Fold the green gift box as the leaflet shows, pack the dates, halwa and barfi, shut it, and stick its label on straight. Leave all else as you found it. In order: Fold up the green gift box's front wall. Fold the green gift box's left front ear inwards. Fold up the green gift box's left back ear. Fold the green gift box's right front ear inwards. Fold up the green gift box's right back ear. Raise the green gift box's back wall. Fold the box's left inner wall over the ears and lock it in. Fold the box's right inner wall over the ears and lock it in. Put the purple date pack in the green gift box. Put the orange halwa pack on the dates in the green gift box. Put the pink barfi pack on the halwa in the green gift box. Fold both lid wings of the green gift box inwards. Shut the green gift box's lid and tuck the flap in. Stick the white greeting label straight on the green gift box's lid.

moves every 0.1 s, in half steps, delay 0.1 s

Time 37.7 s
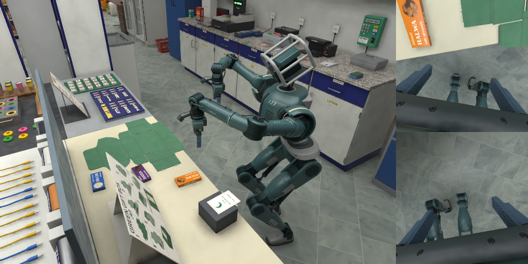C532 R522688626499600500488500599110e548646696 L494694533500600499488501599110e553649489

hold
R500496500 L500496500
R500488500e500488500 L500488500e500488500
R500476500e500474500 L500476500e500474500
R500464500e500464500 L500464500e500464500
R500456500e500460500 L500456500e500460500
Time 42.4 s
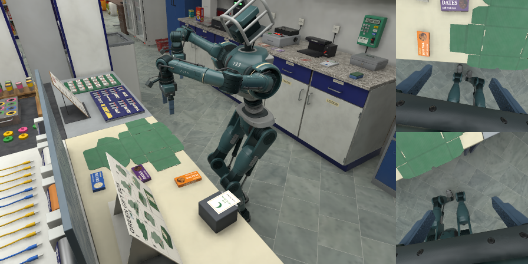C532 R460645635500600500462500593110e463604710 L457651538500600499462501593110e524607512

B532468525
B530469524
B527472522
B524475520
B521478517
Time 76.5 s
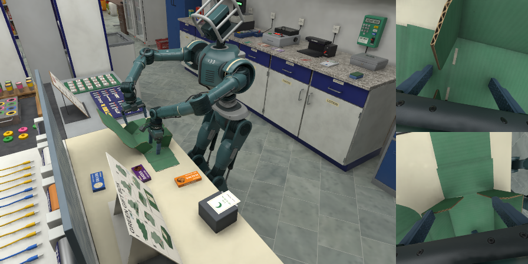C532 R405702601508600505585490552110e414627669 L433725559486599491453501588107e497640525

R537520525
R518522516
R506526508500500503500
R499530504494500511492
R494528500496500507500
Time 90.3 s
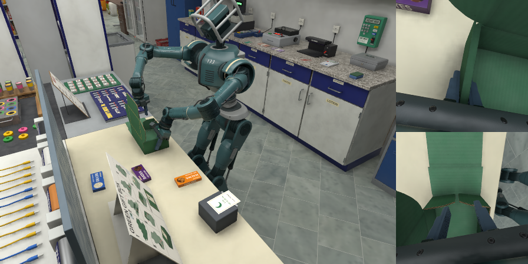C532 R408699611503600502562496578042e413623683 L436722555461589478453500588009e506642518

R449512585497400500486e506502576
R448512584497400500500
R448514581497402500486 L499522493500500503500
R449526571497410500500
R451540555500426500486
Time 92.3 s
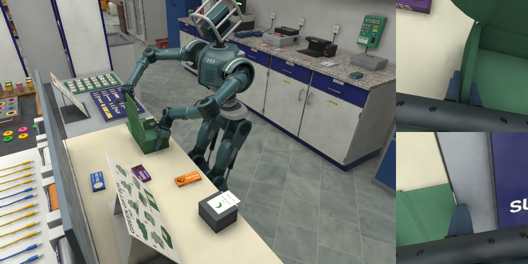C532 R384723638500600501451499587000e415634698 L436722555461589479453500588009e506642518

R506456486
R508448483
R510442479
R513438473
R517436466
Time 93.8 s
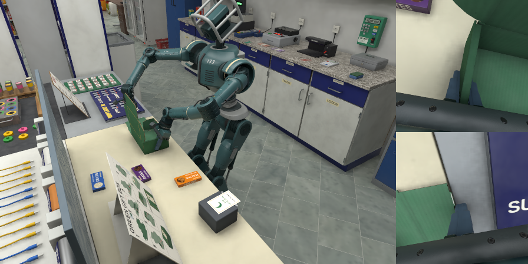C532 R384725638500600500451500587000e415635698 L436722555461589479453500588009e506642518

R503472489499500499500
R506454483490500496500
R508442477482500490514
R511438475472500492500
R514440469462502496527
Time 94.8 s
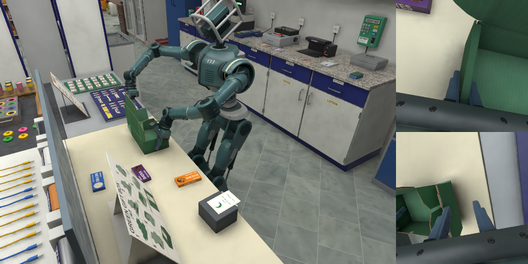C532 R391700626502587450456546578050e422633718 L436722554461589479452500588009e506642518

R521494456463510497520
R521500459466510497500e507512510
R520504460469510497519
R518510462473510499500
R518514462476508499515
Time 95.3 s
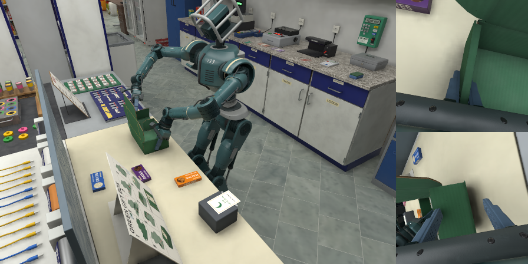C532 R397700615497567425465569563084e424637722 L436722554461589478453500588009e506642518

R518516462479506496500
R520518463482504493494
R517514466487502493500
R515508470492500494482
R514504472494498497500
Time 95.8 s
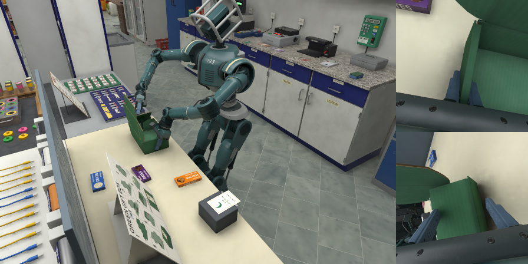C532 R402703606496554416471580552078e424644719 L436722555461589479453500588009e506642518

R514506472499498499483
R514508472504500501500
R513508473507500504500e470448453
R506506483506500503500e479458465
hold
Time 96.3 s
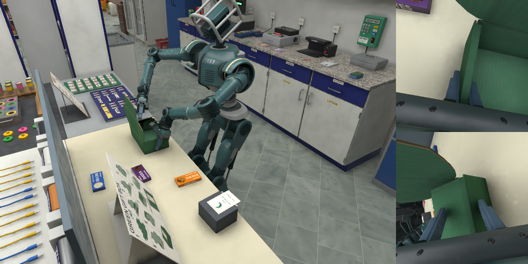C532 R406704600496555417469578554062e419637711 L436722554461589479453500588009e506642518

hold
hold
R506506494508498503493e501512501
R504508493513500507500e504528501
R500508492516502510500e503526500
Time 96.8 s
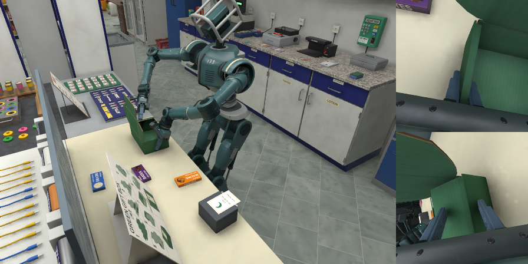C532 R407704599495559420467575557055e419640711 L436722555461589479453500588009e506642518

R500506492516502510500e500520492
R501506490514502508500
R503510492521500513500
R503516492537500523500
R501522490547500527496
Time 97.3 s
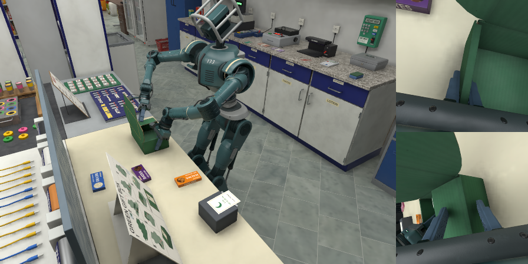C532 R408706598485573434459556572055e418643705 L436722555461589479453500588009e506642518

R500522492550500527500
R499524496548500525497
R497526497542500523500
R499530499538500521500
R497532500533500518500
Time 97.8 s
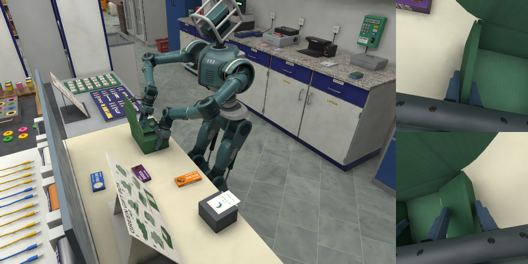C532 R408712596466588468451513586048e414641685 L436722554461589479453500588009e506642518

R496532501524500513490
R494530506
R497528506503500500490
R494522508501500499487
R494514508501498499480
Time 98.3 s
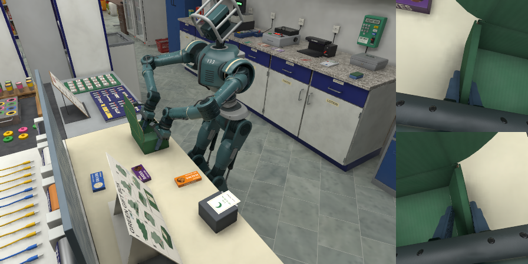C532 R407717598460589477451500587028e414642679 L436722555461589479453500588009e506642518

R492510511501500499500
R492508514503500500490
R492506511506500500490
R494506508506500500490
R494504508504500501491
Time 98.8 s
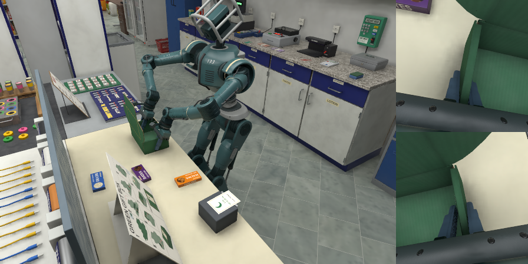C532 R406717600461589476451502587014e414642682 L436722554461589479453500588009e506642518

R496504504504500501493
R496502504504500501494
R496502504503500500494
R497502500503498500495
hold
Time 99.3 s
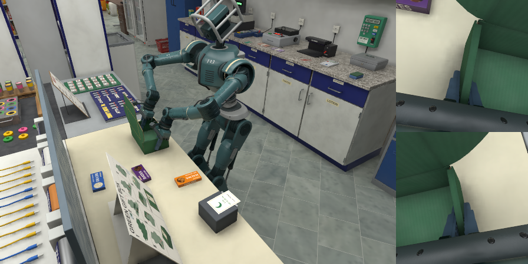C532 R406717600460589477451500587009e414642682 L436722555461589479453500588009e506642518

hold
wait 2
R497516500501500499508
R497528500
R497534500
R499538501
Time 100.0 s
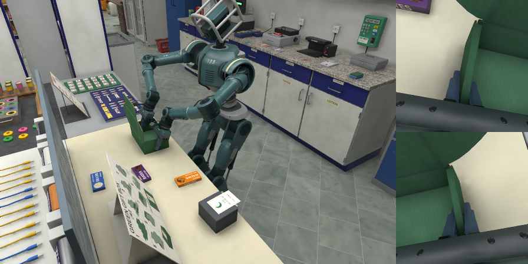C532 R406719600460589478451500587010e414643681 L436722555461589479453500588009e506642518

R499536501501498499508
R497532503
R497528503
hold
hold
R496528501500500503510 L500526494499500501510
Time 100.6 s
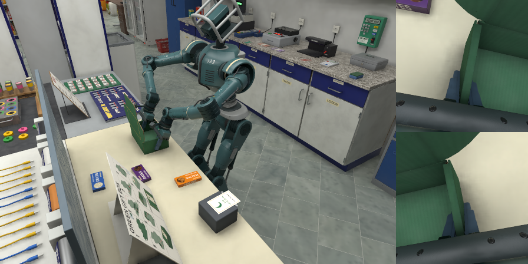C532 R406721600461590478451500587010e414644681 L436722555461590479453500588009e506642518

R496532501500500503512 L500530494499500501512
R496532501 L500532494
L499532493
hold
hold
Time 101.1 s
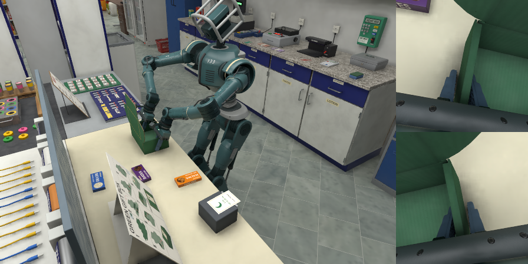C532 R406721600462590478451500587022e414644681 L436722555462590479453500588021e506642519

R496514501499500504506 L499512493497500506506
R497492503499500504509 L501488493497500506509e506488494
R511460508 L514456503
R527426515496498504503 L531422514499500504503
R538412521 L541410521
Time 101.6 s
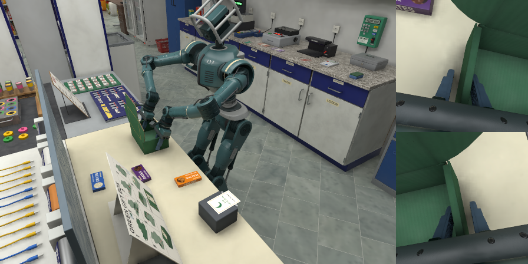C532 R408715602461590478451500587034e413640684 L438716555460589479453500588033e508637516

R538414524497504500500 L542414520501496501500
R534426534496524493500 L550426510508476500500
R533436547491546486503 L559436500518450501503
R533446558486566480500 L568446491525430503500
R531454568483578477500 L574452486530420501500
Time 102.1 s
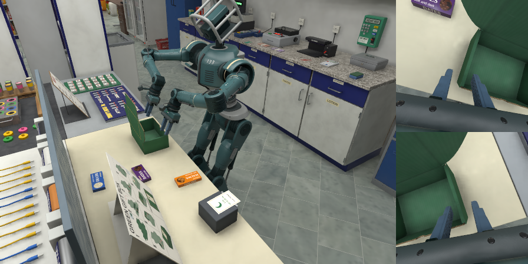C532 R418694612462591482473508596037e414632693 L452695558464591477432492573036e517629511

R531458571483584475500 L575454484533416501500
R531456571483586475500e511486557 L576454486533414501500e561484481
R533456569483584475500e516484561 L576454486533414501500
R533456569483584475503 L576454486533414501503
R533456569482586473500 L575454487533414501500
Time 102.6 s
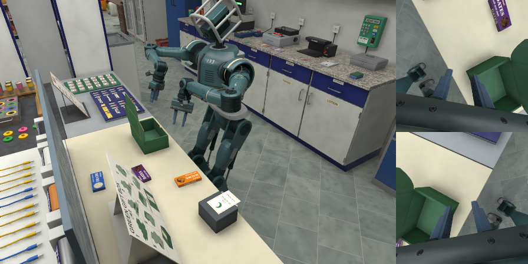C532 R427682631475596491551521583037e418629710 L473681554479596483402478497037e536626506

R531458562483580475500 L568456489530420501500
R521474538490548484500 L541474493518452499500
R507492513497516494500 L514492497507484499500
hold
R499502499501500499500
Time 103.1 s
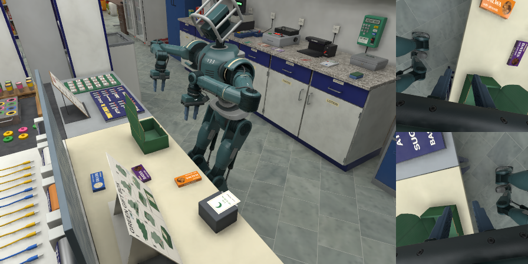C532 R432674642485598491585518550040e423628720 L485674551485598491415483451039e548625505

hold
hold
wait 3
R501498501
hold
hold
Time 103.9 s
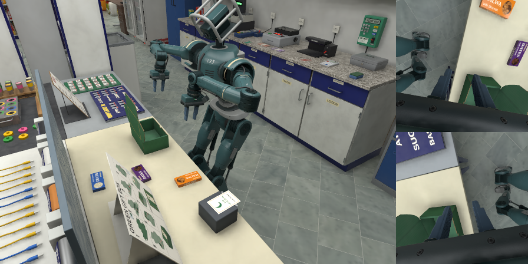C532 R432674642485599491585517550040e423628720 L485674551485598491415483451039e548625505

hold
B500502499
B502507497
B506513494
B509520491
B511526489
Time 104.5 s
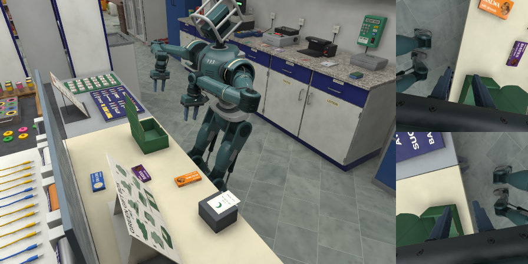C532 R433674639485598491586517549040e425628716 L484674548485598491414482452039e546625499

B512530487
B513532486
B513531486
B512529487
B511525489
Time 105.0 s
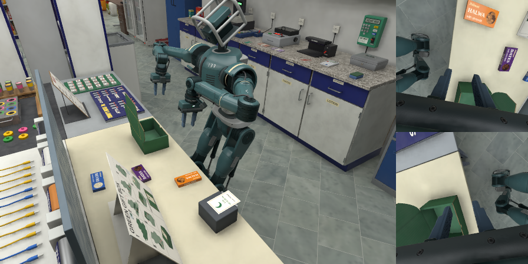C532 R435674626485599492588517544040e431628703 L482674532484598492412483456039e541625480

B508519491
B505512494
hold
hold
hold
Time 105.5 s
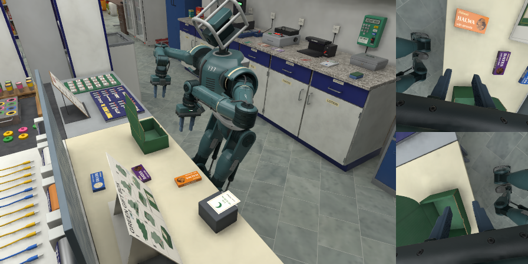C532 R436674620484599493589517542040e433628699 L480674525484598493411483459039e539625474

hold
hold
L463520486503498497508
L425538473503496494515
L411546468504494493500
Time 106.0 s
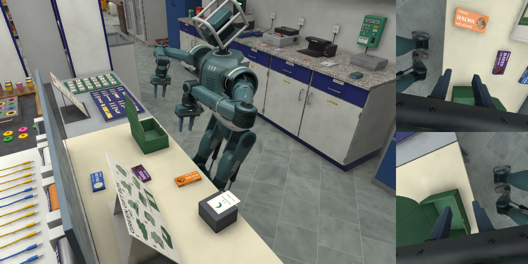C532 R436674621484598493589517542040e433628699 L475677524486599494411485457048e534627475

L411544468503494494509
L414544468503494494500
L414544468503494494508
L411544468503494494500e439514521
L411544468504496496507e438512526
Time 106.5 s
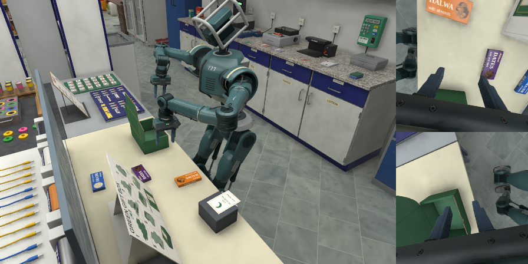C532 R436674621484598493589517542040e433628699 L451689515493600496413492452070e517632479

L412544469504496496500
L414544468503494494508
L411544468503494494500
L418540472501494496500
L449526483501496499500
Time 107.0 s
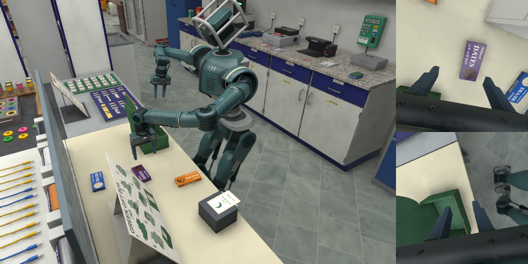C532 R436674621484599493589517542040e433628699 L427701507500600500415499448085e498637491

hold
hold
hold
L503538497500500500497
L507574496500498500496
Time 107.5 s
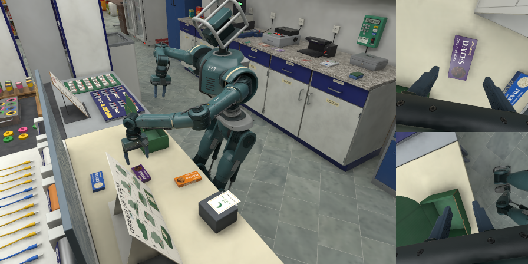C532 R436674621484599493589517542040e433628699 L423704505499600500415500447085e496639493

L507578499
L503560500500500500497
L500552500
L500546500500500500497
L501528499
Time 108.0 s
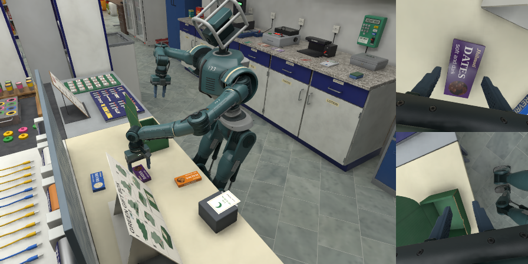C532 R436674621484599493589517542040e433628699 L424723505500600500416500446075e495648496

L500508500499500501497
hold
L500498500500500500497
hold
L500500500500500500497
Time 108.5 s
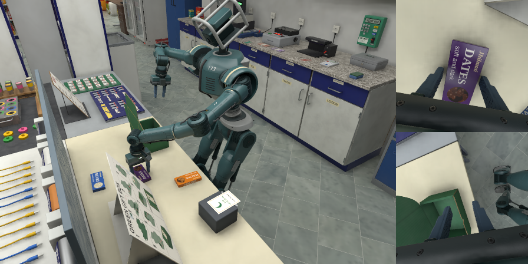C532 R436674621484599493589517542040e433628699 L424725505500600500416500446069e495648496

hold
L500500500500500500497
hold
L500500500500500500497
hold
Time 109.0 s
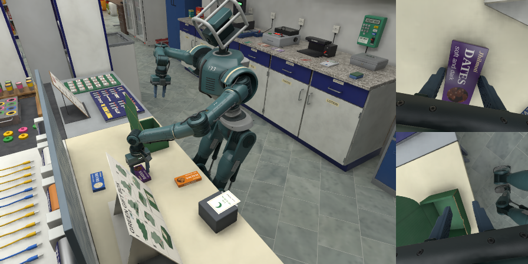C532 R436674621484599493589517542040e433628699 L424725505500600500416500446060e495648496

L500500500500500500497
hold
L500500500500500500497
hold
hold
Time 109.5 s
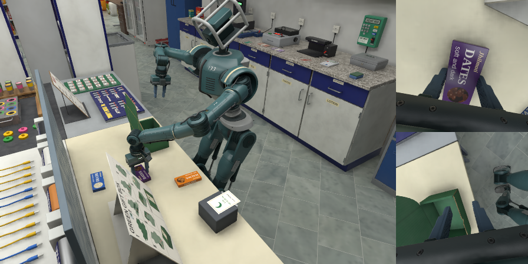C532 R436674621484599493589517542040e433628699 L424725505500600500416500446055e495648496

L500500500500500500497
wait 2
L500468500
L500434500
L500420500
L504424501
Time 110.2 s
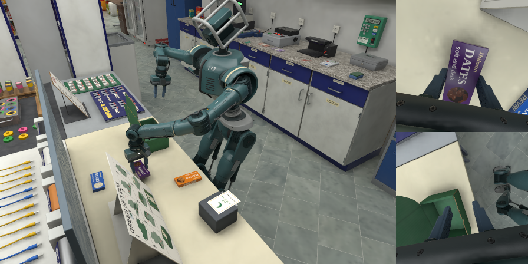C532 R436674621484599493589517542040e433628699 L424714505500600500416500446054e497643493

L514430508
L530440515500502500500
L554458528500504500500
L572470541501506499500
L579478551501506499500
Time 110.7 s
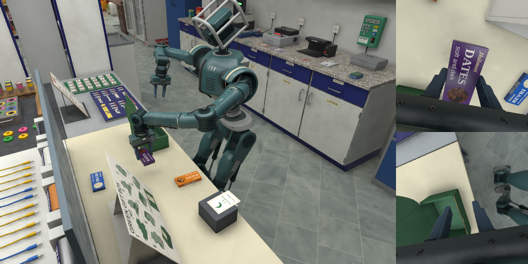C532 R436674621484599493589517542040e433628699 L436699511500600500414500449054e506636485

L572480561500504500500e535484479
L557486571500504500500
L541494578
L527498583
L514500588500500497500
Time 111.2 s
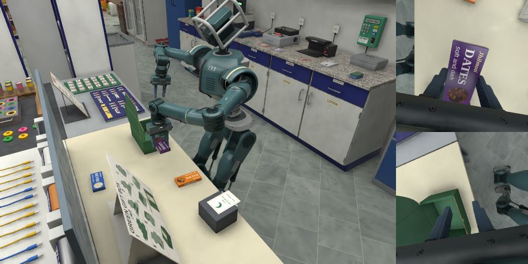C532 R436674621484599493589517542040e433628699 L450696530499600500413499451054e508634484

L504504592
L497506596
L492506593
L487504589
L476504586
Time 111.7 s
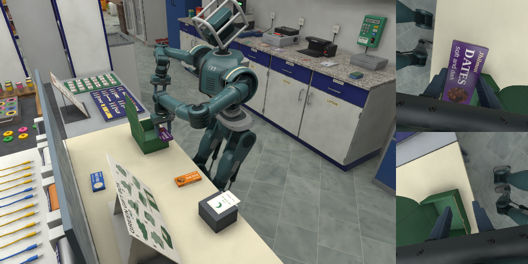C532 R436674621484599493589517542040e433628699 L449697555500600499413500451054e493637495

L462504586
L445504581501502499500
L432502574
L424502565501502501500
L424502557
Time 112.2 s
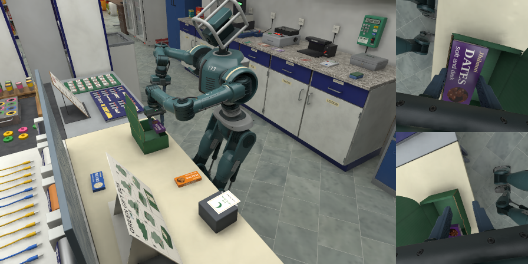C532 R436674621484599493589517542040e433628699 L433698577501600500412500452054e477638517

L452502534501502501500
L484500510
hold
hold
L494532497
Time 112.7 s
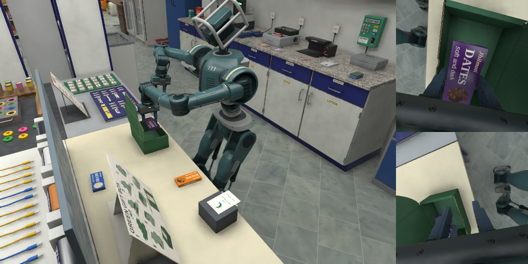C532 R436674621484599493589517542040e433628699 L427699581500600500412500453054e474638523

L493564496
L493576496
L492570494
L493562496499500501500
L497552497
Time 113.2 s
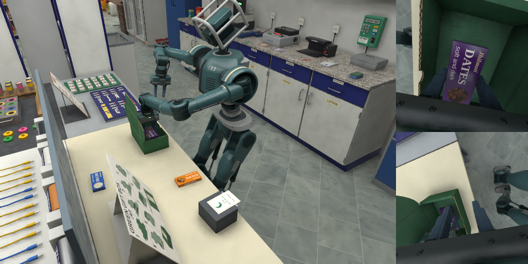C532 R436674621484599493589517542040e433628699 L425717580500600500412500453054e475647526

L497540500
L499532499500500500512
L500518500
hold
hold
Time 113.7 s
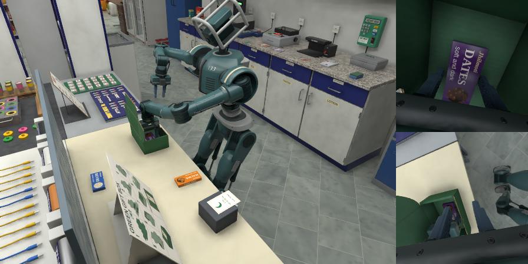C532 R436674621484599493589517542040e433628699 L425724580500600500412500453066e475651528

hold
hold
L500460500
L500420500
L500404500
L506408500500498500500
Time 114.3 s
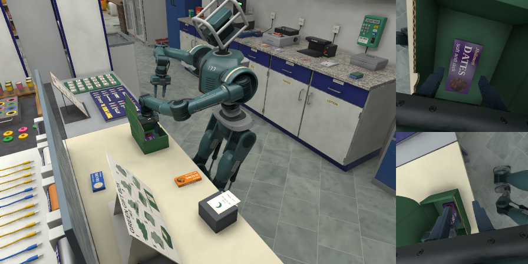C532 R436674621484599493589517542040e433628699 L425710580500600500412500453066e475644525

L516420493501490499500
L534438480501478499500
L561464453500460500500
L579488429499446499500
L569500425500446497500
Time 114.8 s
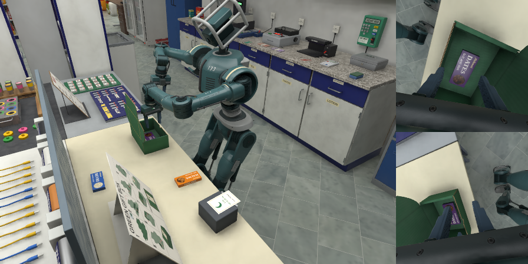C532 R436674621484599493589517542040e433628699 L437696570499600500429499430066e481637510

L551504432501452499500
L542508429500456500500
L542510421499458499500
L544510414500458497500
L545510412501456499500
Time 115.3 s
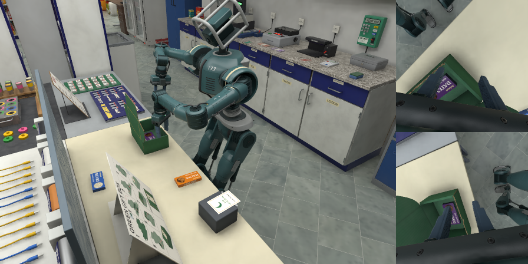C532 R436674621484599493589517542040e433628699 L450698549499600500465500407066e498638491

L546510411500456500500e580494445
L545510409499458499504
L545508409499462499500
L549510411500464500505
L549510411500466500500
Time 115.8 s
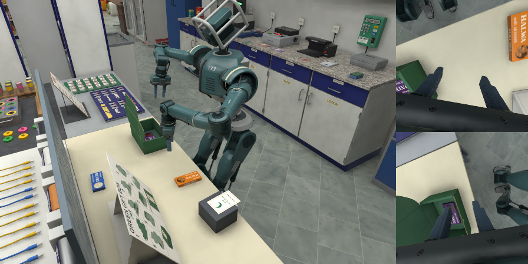C532 R436674621484599493589517542040e433628699 L463700525499600500503500400075e522637478

L549510411501468499504
L549510411501466499500
L551508412499466499505
L551508412499468499500
L548508418500470500500
